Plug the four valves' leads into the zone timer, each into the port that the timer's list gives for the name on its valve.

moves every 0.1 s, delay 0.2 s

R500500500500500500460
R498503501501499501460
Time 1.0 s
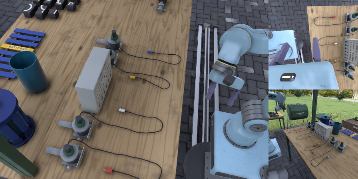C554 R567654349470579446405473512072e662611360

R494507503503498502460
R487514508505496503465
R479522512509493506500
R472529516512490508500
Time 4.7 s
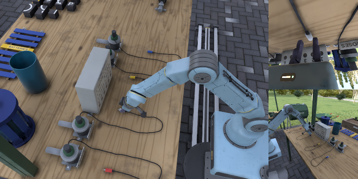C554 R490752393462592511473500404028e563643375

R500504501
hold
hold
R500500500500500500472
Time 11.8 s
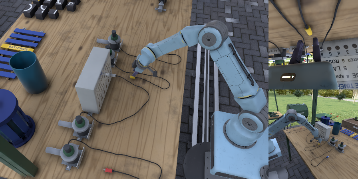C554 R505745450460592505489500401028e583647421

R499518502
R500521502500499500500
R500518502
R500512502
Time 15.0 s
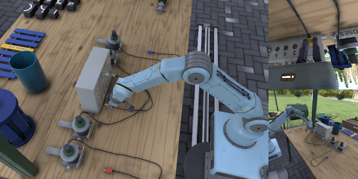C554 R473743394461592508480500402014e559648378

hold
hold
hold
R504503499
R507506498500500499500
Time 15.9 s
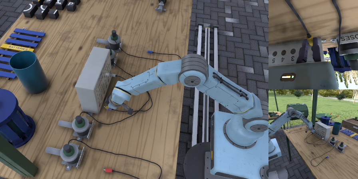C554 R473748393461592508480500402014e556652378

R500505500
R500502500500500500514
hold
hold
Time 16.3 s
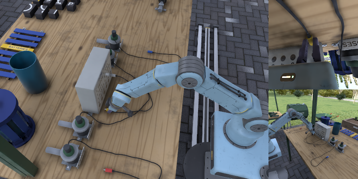C554 R473753393461592508480500402014e555655378

hold
hold
R500500499
R500500498
hold
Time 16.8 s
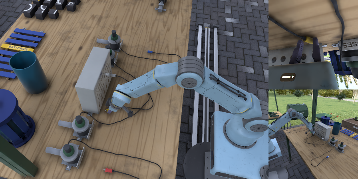C554 R473753393461592508480500402028e555655378

hold
hold
R500500500500499500500
R500500500500497500500
R500500501500496500500
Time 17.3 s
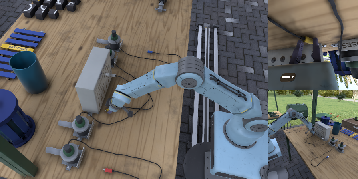C554 R473753393461592508480500402028e555655378

R500500501500496500500
R500501500500496500500
R501501500500496500500
R501500501500495501500
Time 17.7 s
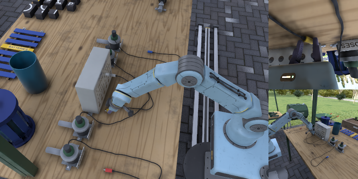C554 R473753393461592506485500401028e555655380

R501500501500496501500
R500501501500496500500
R500501500500495500500
R501500501500495500500
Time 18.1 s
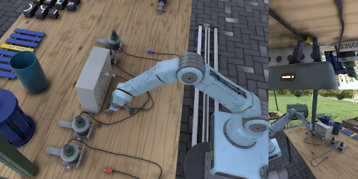C554 R474754394460592504492500400028e556655383

R501500501500496500500
R500501501500496500500
R500501501500496500500
R501500500500496500500
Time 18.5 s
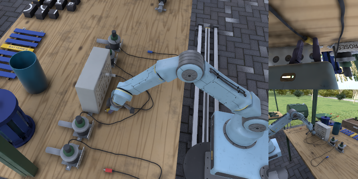C554 R474754394460592501499501400028e556655386

R501500500500495500500
R501501501500495500500
R500501501500496500500
R500500500500496500500
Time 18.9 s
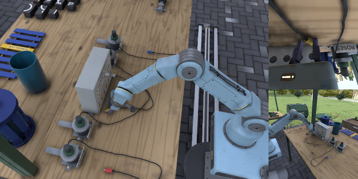C554 R474754394460592498506501400028e557656390

R501500501500496500500
R501501501500496500500
R500501500500495500500
R500501501500495500500
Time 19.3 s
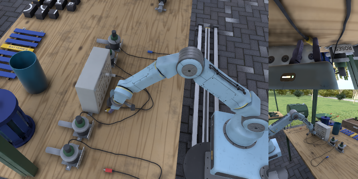C554 R474754394460592496512501401028e557656392

R501501502500496500500
R501500500500496500500
R501500500500496500500
R500500501500496500500
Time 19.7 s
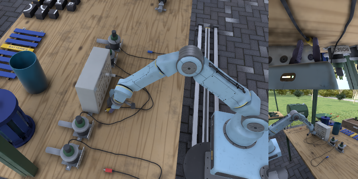C554 R474755395461592493519501402028e558657395

R500500501500497500500
R500500500
hold
R500500500500500500472
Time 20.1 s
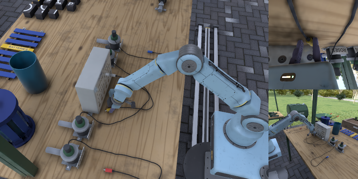C554 R475755395461592491525501403028e558658398

hold
hold
hold
hold
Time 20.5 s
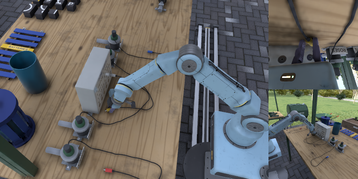C554 R475755395461592491525501403017e558658398

hold
hold
R500499500500501501500
R500497500500504500500
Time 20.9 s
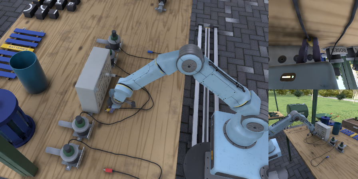C554 R475755395461592491525501403014e558658398

R500494500500507500500
R500493500500510500500
R500491501500514500500
R499490501500516500500
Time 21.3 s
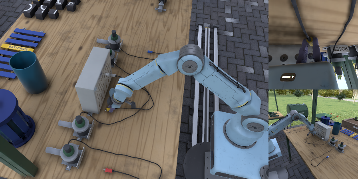C554 R475753395460592493519501402014e558656396

R499490501500516500500
R498491501500516500500
R497491499500513500500
R495492498500510499500
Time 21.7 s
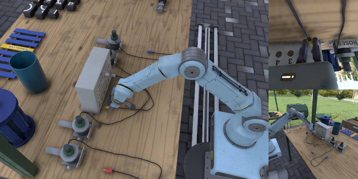C554 R475749395460591502496500400014e558652387

R493495498500506499500
R492497497
R495499497
hold
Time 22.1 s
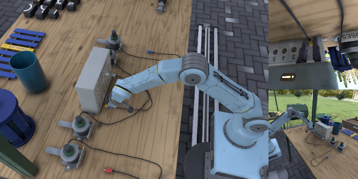C554 R472746395461592508481500402014e557652379

hold
hold
R497499501
R493499502
R491499502500501500500
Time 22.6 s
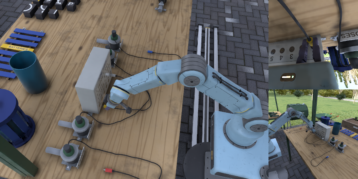C554 R471746394461592508481500402014e557652378

R490500502
R490500502500500501500
R489500504
R489500503
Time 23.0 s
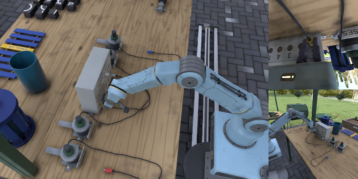C554 R468745395461592508480500402014e555655379

R487500504
hold
hold
R493500502
